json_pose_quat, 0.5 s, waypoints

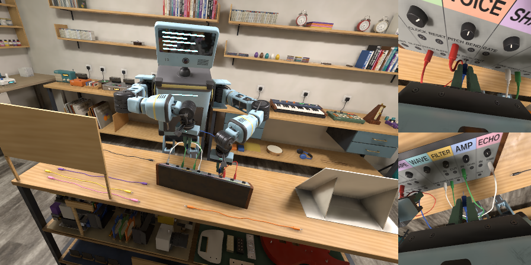R 427 19 212, -16 5 -99, -35 -94 1, 11. L 484 195 96, -16 7 -98, -33 -94 -1, 11. Base. Camera 1230 -36 719, -87 12 -47, 9 99 8
{"right": {"position": [0.427, 0.019, 0.212], "rotation": [0.011, -0.980, 0.180, 0.084], "gripper": 0.011}, "left": {"position": [0.484, 0.195, 0.096], "rotation": [0.021, -0.982, 0.168, 0.085], "gripper": 0.011}, "base": [0.000, 0.000, 0.000]}

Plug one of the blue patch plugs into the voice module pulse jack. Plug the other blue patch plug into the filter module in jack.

{"right": {"position": [0.427, 0.020, 0.212], "gripper": 0.000}, "left": {"position": [0.496, 0.191, 0.077], "rotation": [0.022, -0.982, 0.168, 0.081], "gripper": 0.000}, "base": [0.000, 0.000, 0.001]}
